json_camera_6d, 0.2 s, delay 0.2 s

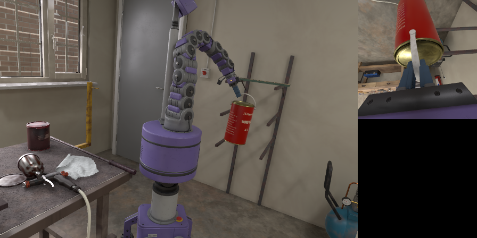R 395 -157 1540, 41 91 3, 34 -18 92, 15. Base. Camera 1351, 11 -96 -24
{"arm": {"position": [0.395, -0.157, 1.540], "rotation": [-0.846, 0.366, 0.388, 0.344, -0.182, 0.921], "gripper": 0.015}, "base": [0.000, 0.000, 0.000]}

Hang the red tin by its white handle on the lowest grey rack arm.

{"arm": {"position": [0.413, -0.081, 1.545], "rotation": [-0.834, 0.365, 0.414, 0.373, -0.180, 0.910], "gripper": 0.001}, "base": [0.000, 0.000, 0.000]}
